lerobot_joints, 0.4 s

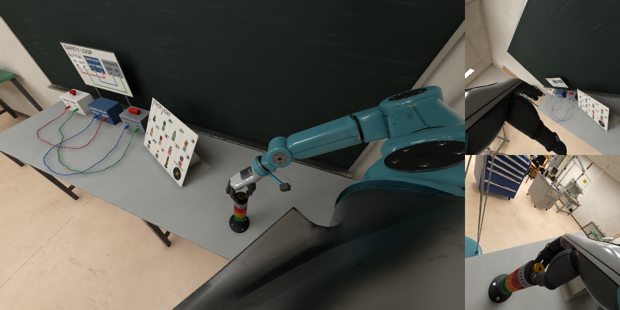R joints 44 74 -86 114 75 -24 -23, 313 -271 246, 0 0 -100, 52 85 0, 18, tips 16 29 125, 24 62 125, 6 63 125. L joints 159 -24 -81 11 93 -107 38, 342 -66 979, 21 -1 -98, -98 0 -21, 96, tips 15 12 123, 21 -106 124, 4 -106 125. Torso joints 572. Base. Camera 76 -48 827, 52 -41 -75, -61 -79 0
{"right_j1.pos": 44.1, "right_j2.pos": 74.4, "right_j3.pos": -86.0, "right_j4.pos": 114.1, "right_j5.pos": 75.3, "right_j6.pos": -23.7, "right_j7.pos": -23.5, "right_grip.pos": 19, "right_thumb_x.pos": 16.3, "right_thumb_y.pos": 29.5, "right_thumb_z.pos": 124.5, "right_index_x.pos": 24.1, "right_index_y.pos": 61.8, "right_index_z.pos": 125.1, "right_middle_x.pos": 6.2, "right_middle_y.pos": 63.1, "right_middle_z.pos": 125.4, "left_j1.pos": 159.1, "left_j2.pos": -24.4, "left_j3.pos": -80.9, "left_j4.pos": 11.3, "left_j5.pos": 93.3, "left_j6.pos": -107.1, "left_j7.pos": 38.0, "left_grip.pos": 100, "left_thumb_x.pos": 15.2, "left_thumb_y.pos": 12.0, "left_thumb_z.pos": 123.1, "left_index_x.pos": 21.2, "left_index_y.pos": -105.7, "left_index_z.pos": 124.2, "left_middle_x.pos": 4.1, "left_middle_y.pos": -106.2, "left_middle_z.pos": 125.3, "t1.pos": 572.2, "forward.pos": 0.0, "left.pos": 0.0, "turn_left.pos": 0.0}

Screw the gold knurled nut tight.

{"right_j1.pos": 17.7, "right_j2.pos": 73.4, "right_j3.pos": -61.3, "right_j4.pos": 122.7, "right_j5.pos": 26.2, "right_j6.pos": -33.5, "right_j7.pos": 37.8, "right_grip.pos": 3, "right_thumb_x.pos": 15.3, "right_thumb_y.pos": 42.5, "right_thumb_z.pos": 120.5, "right_index_x.pos": 22.8, "right_index_y.pos": 55.5, "right_index_z.pos": 123.1, "right_middle_x.pos": 5.8, "right_middle_y.pos": 55.4, "right_middle_z.pos": 122.4, "left_j1.pos": 159.0, "left_j2.pos": -24.5, "left_j3.pos": -80.9, "left_j4.pos": 11.3, "left_j5.pos": 93.3, "left_j6.pos": -106.9, "left_j7.pos": 38.0, "left_grip.pos": 100, "left_thumb_x.pos": 15.2, "left_thumb_y.pos": 12.0, "left_thumb_z.pos": 123.1, "left_index_x.pos": 21.2, "left_index_y.pos": -105.7, "left_index_z.pos": 124.2, "left_middle_x.pos": 4.1, "left_middle_y.pos": -106.2, "left_middle_z.pos": 125.3, "t1.pos": 572.2, "forward.pos": -0.1, "left.pos": -0.1, "turn_left.pos": 0.0}
